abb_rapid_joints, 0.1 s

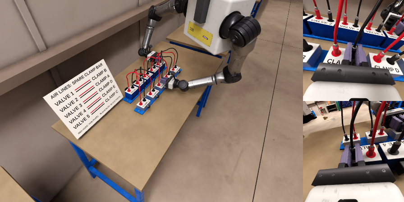R joints 2 69 -66 85 -37 87 -151, 113 -379 92, -50 86 -8, 87 50 0, 12. L joints -30 -9 -31 90 97 -28 54, 214 -154 65, 54 -84 -9, -84 -54 0, 12. Torso joints 548. Base. Camera 772 719 885, -33 -62 -71, -89 46 1
T_ROB_R: MoveAbsJ [2.4,69.3,-66.5,84.5,-37.1,86.7,-150.6], vmax, fine, tool0;
T_ROB_R: g_MoveTo 12.4;
T_ROB_L: MoveAbsJ [-29.6,-8.6,-31.2,89.9,97.4,-28.2,53.7], vmax, fine, tool0;
T_ROB_L: g_MoveTo 12.4;
Set_torso [548.3];
Set_base [0.0,0.0,0.0];

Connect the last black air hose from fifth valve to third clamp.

T_ROB_R: MoveAbsJ [2.4,69.2,-66.5,84.4,-37.1,86.8,-150.7], vmax, fine, tool0;
T_ROB_R: g_MoveTo 40.4;
T_ROB_L: MoveAbsJ [-29.6,-8.6,-31.2,90.0,97.6,-28.3,53.6], vmax, fine, tool0;
T_ROB_L: g_MoveTo 40.4;
